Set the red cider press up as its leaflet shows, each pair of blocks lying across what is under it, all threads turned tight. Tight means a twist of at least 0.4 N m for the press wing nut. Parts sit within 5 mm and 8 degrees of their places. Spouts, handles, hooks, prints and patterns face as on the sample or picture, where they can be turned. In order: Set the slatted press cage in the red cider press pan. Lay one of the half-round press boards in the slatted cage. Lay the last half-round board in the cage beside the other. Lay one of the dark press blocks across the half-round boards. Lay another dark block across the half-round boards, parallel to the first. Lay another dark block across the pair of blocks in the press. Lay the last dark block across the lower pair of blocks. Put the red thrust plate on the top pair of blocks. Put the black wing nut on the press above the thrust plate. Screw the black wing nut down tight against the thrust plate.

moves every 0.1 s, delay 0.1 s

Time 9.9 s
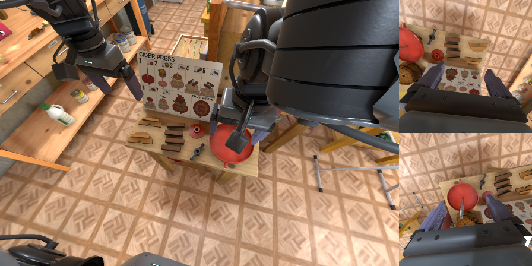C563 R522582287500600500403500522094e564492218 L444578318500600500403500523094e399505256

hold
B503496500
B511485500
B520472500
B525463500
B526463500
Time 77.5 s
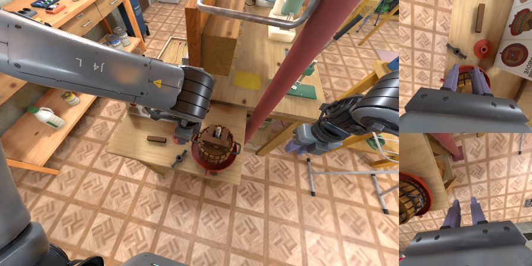C563 R583617290500600500597500477026e617528226 L482621303481598504520500598033e431519284

L466536518500497500500
L465537518500497500500e477526513
L466537518501497500500e474535515
L467535517501497501500e474534512
L470532515500497500500e476534509
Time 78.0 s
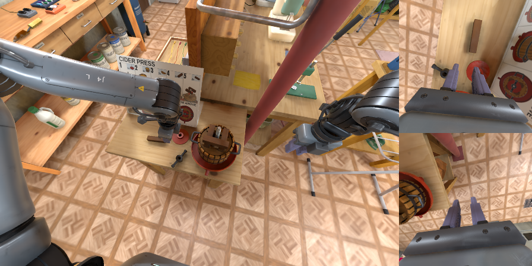C563 R583617290500600500597500477026e617528226 L463642313481598502514500599033e417534291

L477524512500498500500e481525505
L484516508
L491509505
L496504502501499500500
hold
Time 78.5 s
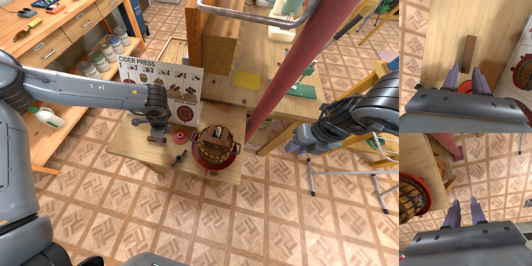C563 R583617290500600500597500477026e617528226 L451654319480598502512500599033e409545294

L500500500500500500500
hold
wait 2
L500504500
L500509500
L500514500500501500500
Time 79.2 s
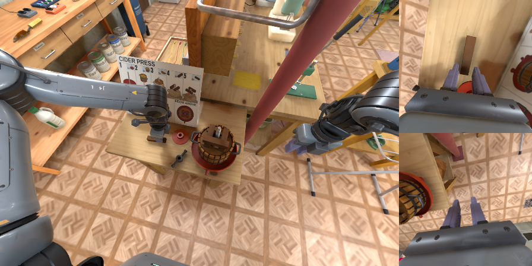C563 R583617290500600500597500477026e617528226 L451655319480598502511500599033e409545294

L500516501e502514505
L499515500e498515504
L499511500e499514503
Le498507501
L500501500
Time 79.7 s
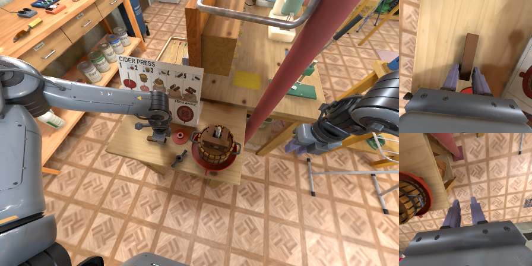C563 R583617290500600500597500477026e617528227 L451662319480598502512500599033e409552296

hold
hold
L500500500500500500467
hold
hold
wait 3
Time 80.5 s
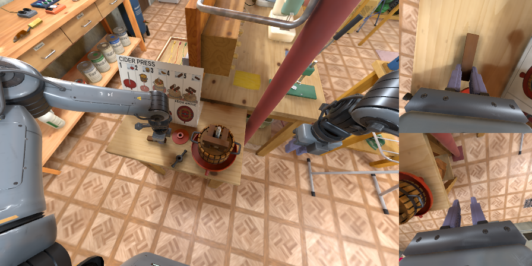C563 R583617290500600500597500477026e617528226 L451662319480598502512500599022e408553296

L501496500
L501489500
L505479500
L514469500500501501500
L526464499500502501500
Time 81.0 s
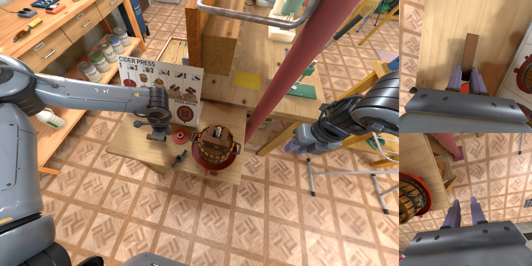C563 R583617290500600500597500477026e617528226 L453656319480598502512500599022e408550295

L537465499500502500500
L543467499500503500500e536475499
L544468499500503500500e542470495
L544468499500503500500e540473493
L544468499499503500500e541474489
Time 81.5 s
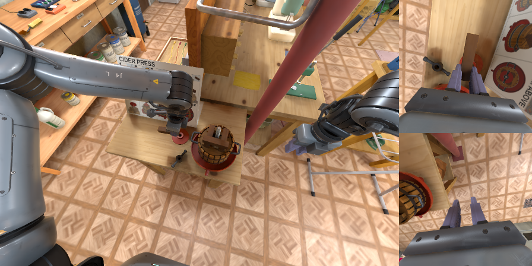C563 R583617290500600500597500477026e617528227 L474637319480598504517500599022e423537294

L544467499499503500500e540476487
L544467499500503500500e538481486
L544468499500503500500e541479482
L545469498500503500500e542482480
L547472499500503500500e543490481
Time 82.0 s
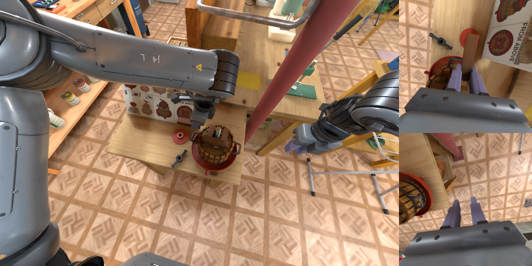C563 R583617290500600500597500477026e617528227 L498619318480598504523500597022e446525287

L549478499500503500500e546498481
L548489496500503500500
L546502491501503500500
L534510487501503500500
L516511484
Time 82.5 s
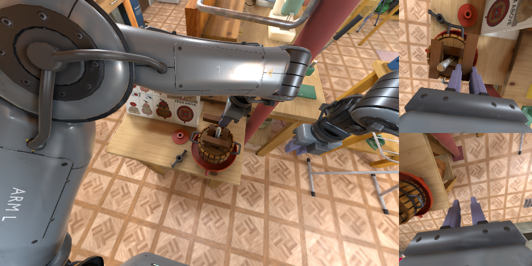C563 R583617290500600500597500477026e617528227 L524613315480598506528500596022e471525278

L503507486500500499500
L500504492
L500502496
hold
hold
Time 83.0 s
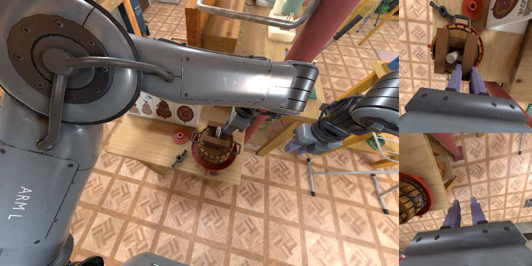C563 R583617290500600500597500477026e617528226 L526616310481598506529500596022e473527278

hold
L500501500
L499503500500499500500
L499505500
L500506500
L500507500
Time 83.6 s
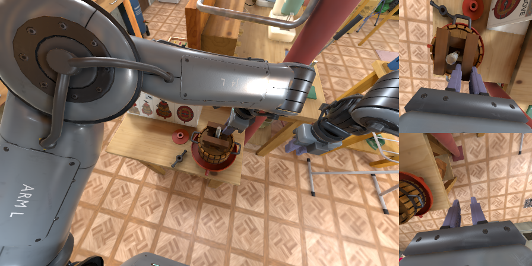C563 R583617290500600500597500477026e617528226 L526617310481598506528500596022e472527278

L500506500
L500504500
hold
hold
L500501500500500500511
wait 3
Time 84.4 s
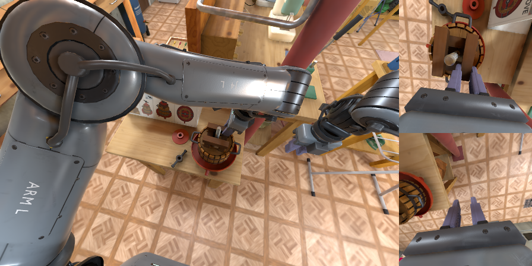C563 R583617290500600500597500477026e617528226 L526619310481598505528500596022e472528279

hold
hold
L500496500
L500489500
L499482507
